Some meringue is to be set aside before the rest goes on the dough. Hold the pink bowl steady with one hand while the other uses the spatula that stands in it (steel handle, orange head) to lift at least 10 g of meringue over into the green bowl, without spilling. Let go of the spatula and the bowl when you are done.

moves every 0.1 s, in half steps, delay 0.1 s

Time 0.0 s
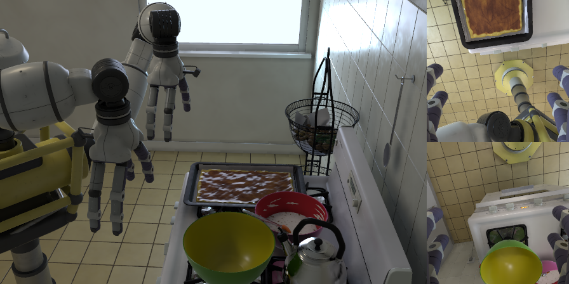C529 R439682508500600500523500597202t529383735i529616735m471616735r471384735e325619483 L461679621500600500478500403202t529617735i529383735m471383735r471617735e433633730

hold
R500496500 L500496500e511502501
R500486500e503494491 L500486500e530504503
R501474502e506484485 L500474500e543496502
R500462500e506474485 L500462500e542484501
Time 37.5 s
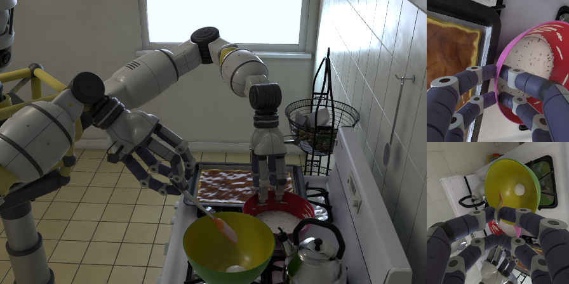C529 R477671514570571489435569532003t530486734i529514733m471509733r471491733e347658442 L546731577505594467513466407000t529510734i529489734m471489733r471513734e494641713

Ri502453473
Ri502453473
Ri502453473
R502500499i502453473
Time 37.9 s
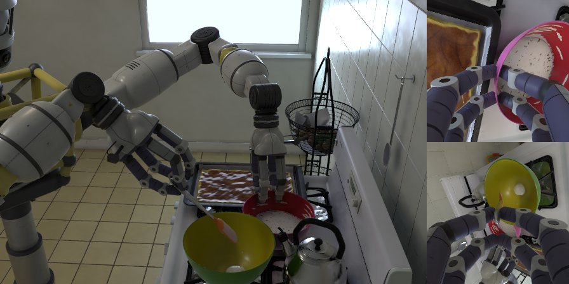C529 R477671514570571489435569532003t530486734i529514733m471509733r471491733e347658442 L546731577505594467513466407000t529510734i529489734m471489733r471513734e494641713

R508502499499502504500i502453473
R517506501501504508500i502453473
R530512503501504515500i502453473
R537518504501506521500i502453473
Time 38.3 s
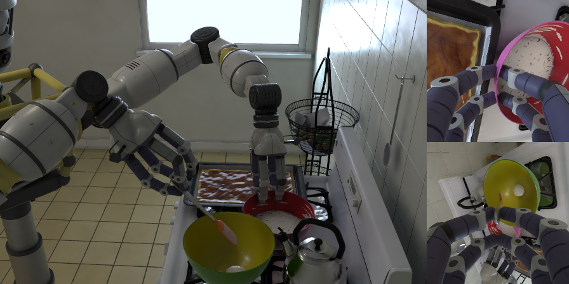C529 R479672514567573488433567533003t530486734i529514734m471509733r471491733e349657444 L546731577505594467513466407000t529510734i529489734m471489733r471513734e494641712

R536516501500506519500i502453473
R526510502500506513500i502453473
R508498499i502453473
R496482501499502496500i502453473 Li499550467m499546472r499453472
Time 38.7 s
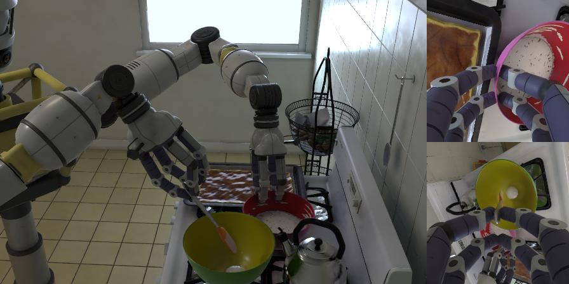C529 R485676514556582487426557536002t530486734i529514734m471509733r471491733e356653454 L546731577505594467513467407000t529510734i529489734m471489733r471513734e494641712

R487464504498500488500i502453473
R484454510499498484500i502453473
R488456521499496477500i502453473
R497470535498494475500i502453473
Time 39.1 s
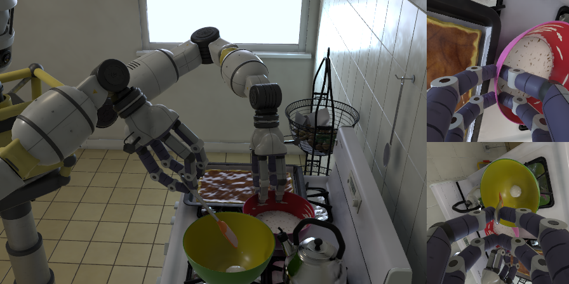C529 R484669515561578486430561536002t530486734i529514734m471509733r471491733e354651453 L546731577505594467513466407000t529510734i529489734m471489733r471513734e494642713

R510492547497492472500i502453473
R521510556498488469500i502453473
R532524565501486470500i502453473
R541532566500486475500i502453473
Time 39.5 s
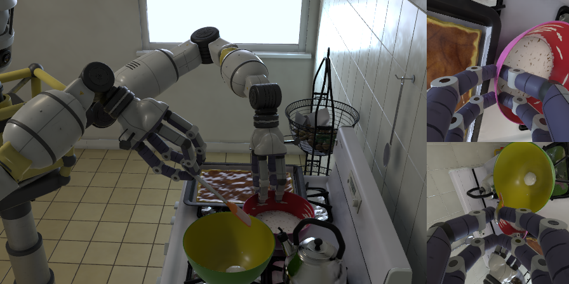C529 R486666524576564488441575531002t530486734i529514734m471509733r471491733e353655449 L546731577505594467513466407000t529510734i529489734m471489733r471513734e494641713

R553536569501484483500t499536479i502453473
R558540567503484489500i502453473
R561546564502484493500i503453473
R562552559502486493500i503453474
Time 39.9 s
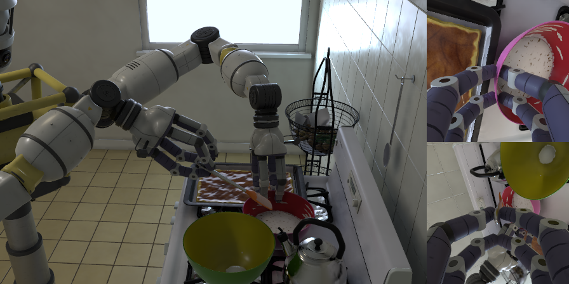C529 R497672538584554496448582525002t530486734i529514733m471509733r471491733e357663453 L546731577505594467513466407000t529510734i529489734m471489733r471513734e494641712

R555558551501488496500i503453474
R545568540501490497500i503453474e522554527
R532578527i503453473e514558516
R522586516500496500500i503453473
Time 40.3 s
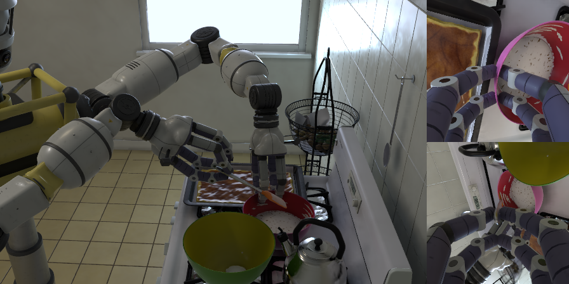C529 R508684550585553503448582521003t529486734i529514734m471509733r471491733e363671461 L546731577505594467513466407000t529510734i529489734m471489733r471513734e494641712

R516586511i503453473
R515584508501500502500i503453474
R513580506i503453474
R512574504i503453473
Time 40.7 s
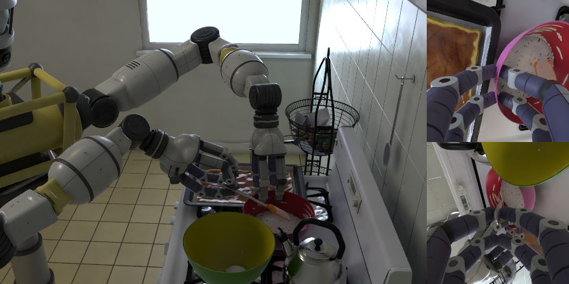C529 R512701553584554504447582521003t529486734i529514734m471509733r471491733e365680463 L546731577505594467513466407000t529510734i529489734m471489733r471513734e494641713

R508562504i503453473
R504546501i503453473
R502532499i503453474
R502522499i503453474
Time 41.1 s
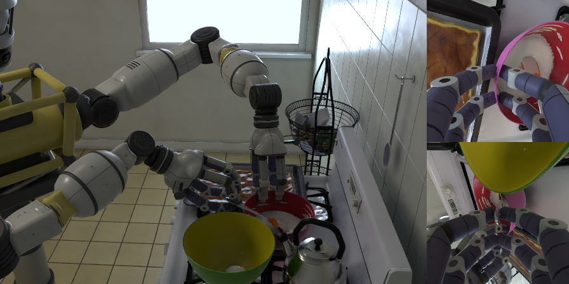C529 R514714553584554504447582521003t529486733i529514734m471509733r471491733e365687464 L546731577505594467513466407000t529510734i529489734m471489733r471513734e494641713

R502510499i503453474
R502504499501498497500i503453473
R506510500502500487500i503453473
R510522499504500473500i503453474
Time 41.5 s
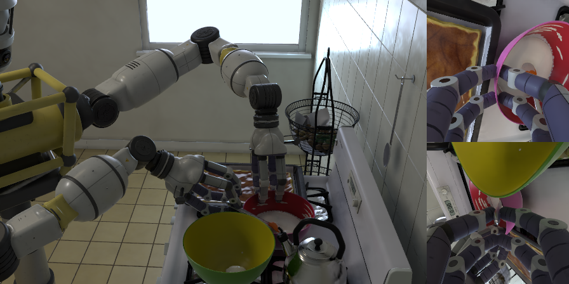C529 R515717553584553504447582521003t529486734i529514734m471509733r471491733e365689464 L546731577505594467513466407000t529510734i529489734m471489733r471513734e494641713

R507524502504500463500i503453474
R500514500505498458500i502453474e463612483
R488506502502498457500i502453474
R476502497502498457500i502453474
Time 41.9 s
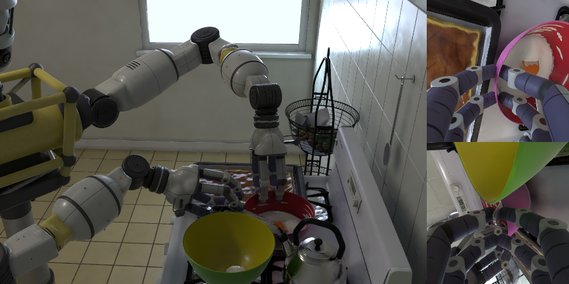C529 R516719553594534505466591523003t529486734i529514733m471509733r471491733e360705461 L546731577505594466513466407000t529510734i529489734m471489733r471513734e494641713

R468498498501498458500i502453474
R465496495502498461500i502453474
R470498497502498468500i502453474
R476500497501500477500i502453474
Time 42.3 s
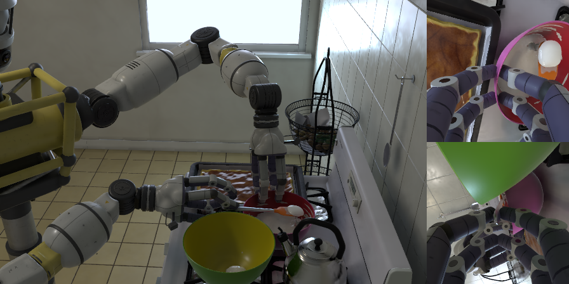C529 R511718553599508507491597524003t529486734i529514734m471509733r471491733e350726459 L546731577505594466513466407000t529510734i529489734m471489733r471513734e494641713

R487500498502500487500i502453474
Ri502453474
Ri502453474
Ri502453474
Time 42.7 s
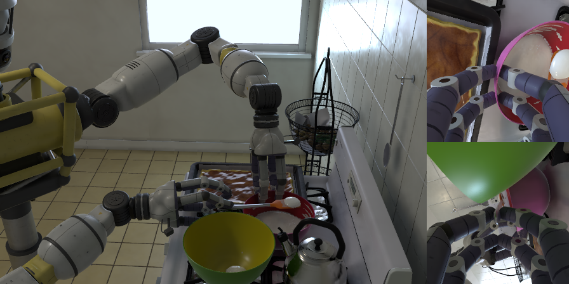C529 R508717552600498507500597525003t529486733i529514734m471509733r471491733e345735459 L546731577505594467513466407000t529510734i529489734m471489733r471513734e494641713

Ri502453474
Ri502453474
R500500500499500498500i502453474
Ri502453474
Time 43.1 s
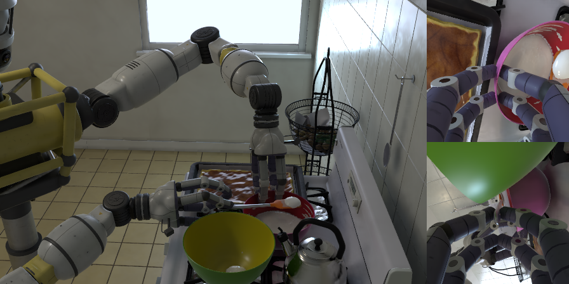C529 R508717552600498507501597525003t529486734i529514734m471509733r471491733e345736460 L546731577505594467513466407000t529510734i529489734m471489733r471513734e494641713

Ri502453474
Ri502453474
Ri502453474
Ri502453474
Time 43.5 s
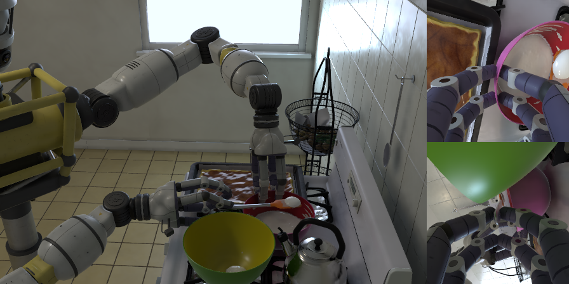C529 R508717552600497507501597525003t529486734i529514734m471509733r471491733e345736460 L546731577505594467513466407000t529510734i529489734m471489733r471513734e494641713

Ri502453474
Ri502453474
Ri502453474
Ri502453474
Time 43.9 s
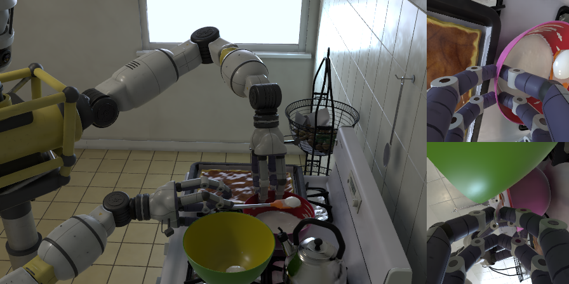C529 R508717552600497507501597525003t529486734i529514734m471509733r471491733e345736460 L546731577505594467513466407000t529510734i529489734m471489733r471513734e494641713

Ri502453474
Ri502453474
R498494501i502453474
R496488499502502499500i502453474
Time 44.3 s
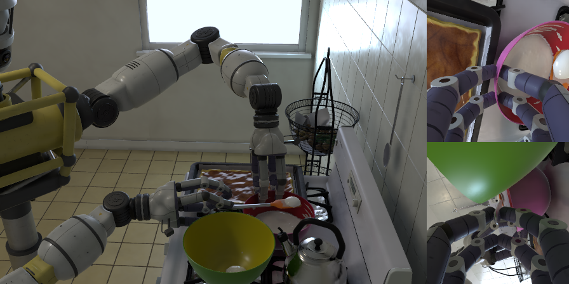C529 R508717552600497507501597525003t529486734i529514734m471509733r471491733e345736460 L546731577505594467513466407000t529510734i529489734m471489733r471513734e494641713

R491476497504502501500i502453474
R488464496505502503500i502453474
R478450491505504503500i502453474
R469444483505506503500i502453474
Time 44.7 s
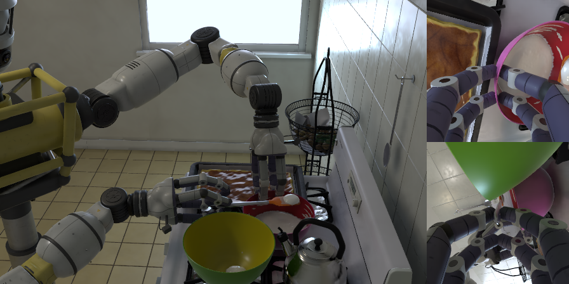C529 R506713552600498506501596527003t529486734i529514734m471509733r471491733e346734459 L546731577505594467513466407000t529510734i529489734m471489733r471513734e494641713

R455446473505508503500i502453474
R447452463503508501500i502454474
R435462452500510500500i502454474
R432472447500510500500i502453474
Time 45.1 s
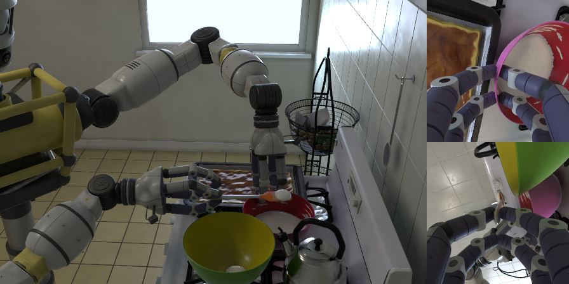C529 R497702546600500502500595530003t529486733i529514734m471509733r471491733e344729453 L546731577505594466513466407000t529510734i529489734m471489733r471513734e494641713

R426482443499512498500i502453474
R423486439499512498500i502453474
R423494441500512500500i502454474
R422500437501514502500i502454474
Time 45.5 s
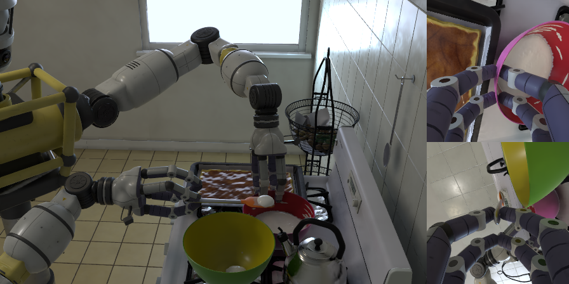C529 R482698535600500495501596530003t529486733i529514734m471509733r471491733e335729444 L546731577505594466513466407000t529510734i529489734m471489733r471513734e494642713

R427508440501514504500i502454474
R433510444500514506500i502453474
R447512455499512511500i502453474
R463512464499510517500i502454474
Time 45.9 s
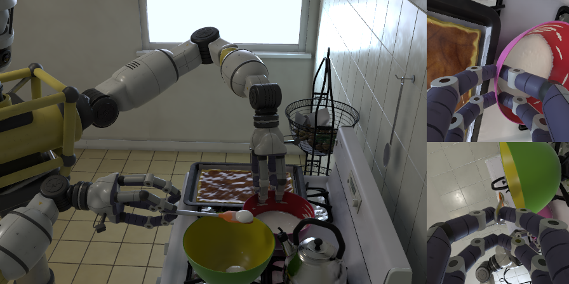C529 R467699522599504487500595530003t529486733i529514734m471509733r471491733e325731437 L546731577505594466513466407000t529510734i529489734m471489733r471513734e494642713

R484510476501508523500i502454474
R501506485501506529500i502454474
R516498492501504534500i502454474
R526488496502502537500i502454474
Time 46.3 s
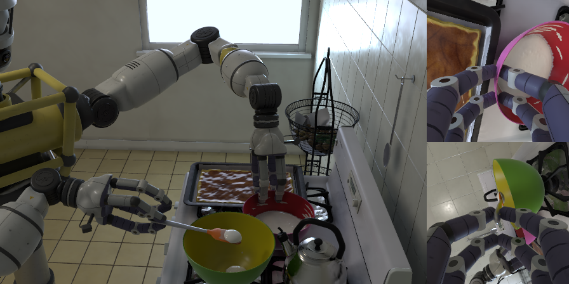C529 R462702517597518483488594531003t529486733i529514734m471509733r471491733e326725434 L545731577505594467513466407000t529510734i529489734m471489733r471513734e494641713

R530478496504500537500i502454474
R535470497504500537500i502454474
R539466496504502537500i502454474
R541462497503502535500i502454474
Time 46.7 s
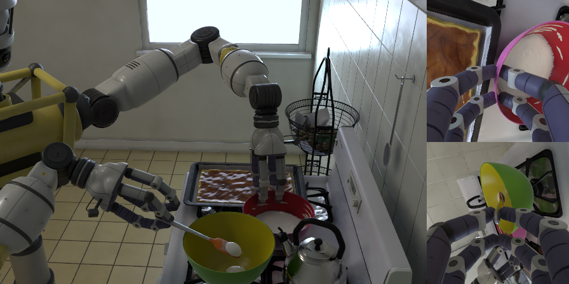C529 R468699516589543484463587532003t529486733i529514734m471509733r471491733e337709437 L546731577505594467513467407000t529510734i529489734m471489733r471513734e494641712

R546460497503500535500i502454474e563422542
R545462496503500535500i502454474e560424547
R549462494503500533500i502454474
R547462497502500531500i502454474e547404545
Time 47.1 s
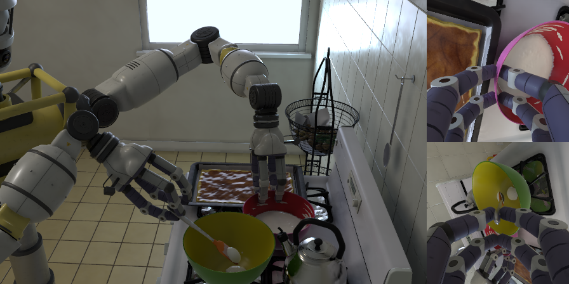C529 R476693515574566485441573535003t529486733i529514734m471509733r471491733e350692445 L546731577505594467513467407000t529510734i529489734m471489733r471513734e494641712

R541468497500500525500i502454474e535400537
R536470494500502519500i502454474e526414533 Le497502505
R523484494499502511500i502454474e513446521
R515488495499500504500i502454474e506462511
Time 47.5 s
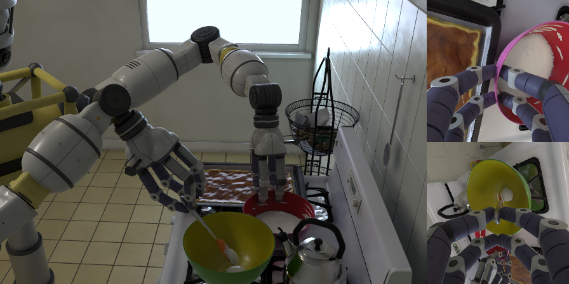C529 R484687515557581486427558536003t529487733i529514734m471509733r471491733e359673454 L546731577505594467513467407000t529510734i529489734m471489733r471513734e494641712

R507494496500500500500i502454474e497478499
Ri502454474
R501500497i502454474
Ri502454474
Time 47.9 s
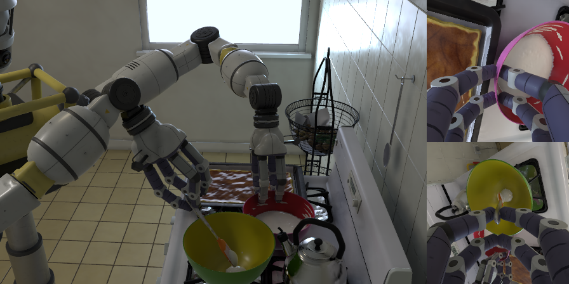C529 R486685514554583486425555536003t529487733i529514734m471509733r471491733e360667456 L546731577505594467513466407000t529510734i529489734m471489733r471513734e493641712

Ri502454474
Ri502454474
R496494499499500496500i502454474e496492493 Lt501465481i499550466m499546472r499453472
R491486499498498494500i502454474e485486482
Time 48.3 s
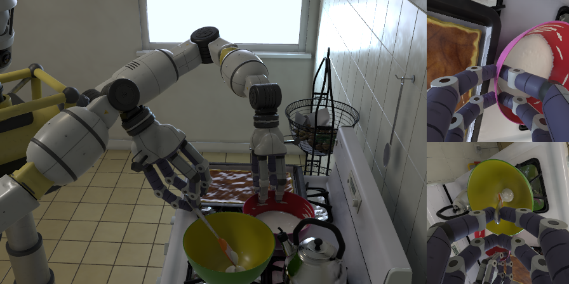C529 R486685514555582486425556536003t529487733i529514734m471509733r471491733e360668456 L546731577505594467513466407000t529510734i529489734m471489733r471513734e493641713

R480470498499496490500i502454474e478482473
R472460497500496487500i502454474
R468452498501494483500i502454474
R466448499501494483500i502454474
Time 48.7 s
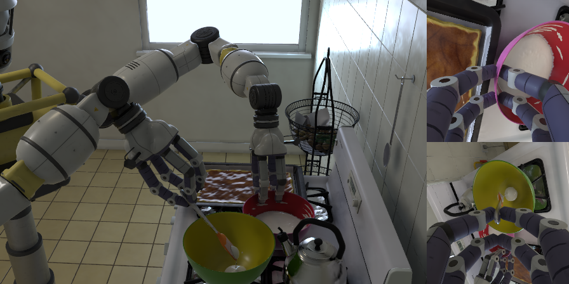C529 R483680514561578486429561534003t529487733i529514734m471509733r471491733e356665451 L546731577505594466513466407000t529510734i529489734m471489733r471513734e493641713

R472460497500496487500i502454474
R482476497499496492500i502454474
R493490498i502454474
Ri502454474
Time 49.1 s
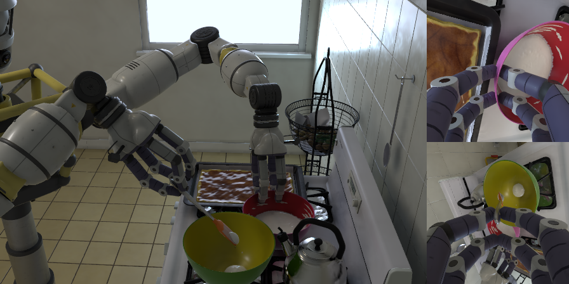C529 R477671514569571488434569531003t529487733i529514734m471509733r471491733e350665444 L546731577505594467513466407000t529510734i529489734m471489733r471513734e493641713

Ri502454474
Ri502454474
Ri502454474
Rt500536479i502454474
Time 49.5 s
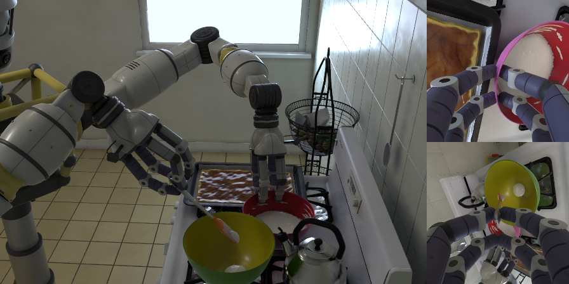C529 R477671513569571489434569531003t529487733i529514734m471509733r471491733e350665444 L546731577505594467513466407000t529510734i529489734m471489733r471513734e493641713

Ri502454474
Ri501454474
Ri501454474
Ri501454474
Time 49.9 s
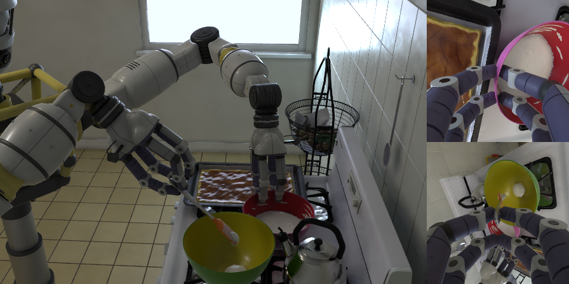C529 R477671513569572489434568531003t530487733i529514734m471509733r471491733e350665444 L546731577505594467513466407000t529510734i529489734m471489733r471513734e493641713

Ri501454474
Ri502454474
Ri502454474
Ri502454474
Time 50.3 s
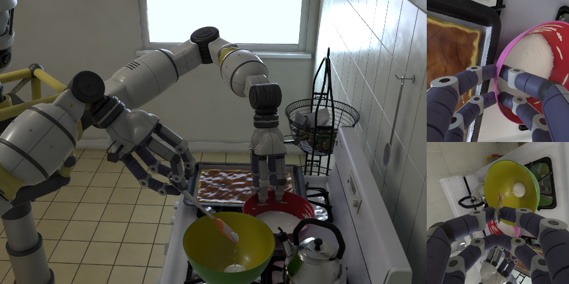C529 R477671513569572489434568531003t530487733i529514734m471509733r471491733e350665444 L546731577505594467513466407000t529510734i529489734m471489733r471513734e493641713

Ri502454474
Ri502454474
Ri502454474
Ri502454474
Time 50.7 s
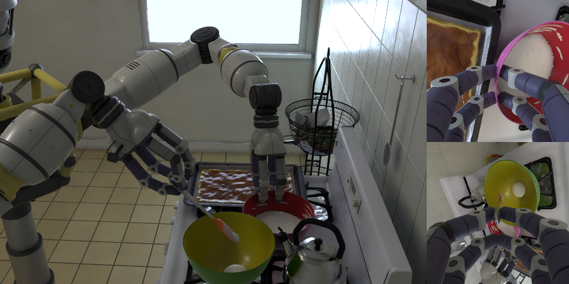C529 R477671513569572489434568531003t530487733i529514734m471509733r471491733e350665444 L546731577505594467513466407000t529510734i529489734m471489733r471513734e493641713

Ri502454474
Ri502454474
Ri502454474
Ri502454474
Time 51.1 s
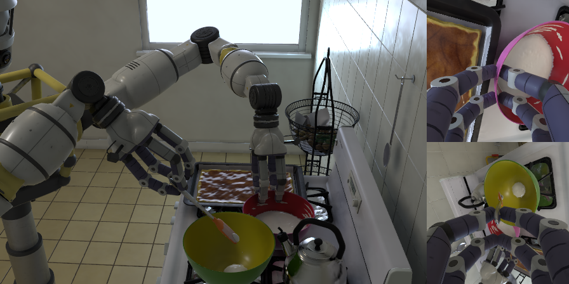C529 R477671513569572489434568531003t530487733i529514734m471509733r471491733e350665444 L546731577505594467513466407000t529510734i529489734m471489733r471513734e493641713

Ri502454474
R504502501501502502500i502454474
R513506502500502506500i502454474
R527512504500504513500i502454474
